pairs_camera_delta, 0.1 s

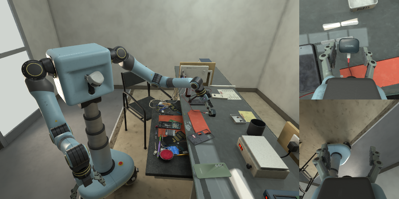R -264 403 710, 0 86 50, -76 33 -56, 104. L 421 76 1123, 52 79 32, -23 49 -84, 73. Camera 732, -1 -87 -49

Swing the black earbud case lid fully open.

R: position x=+0 y=+0 z=+0 | L: position x=-1 y=+0 z=+0 grip=-16
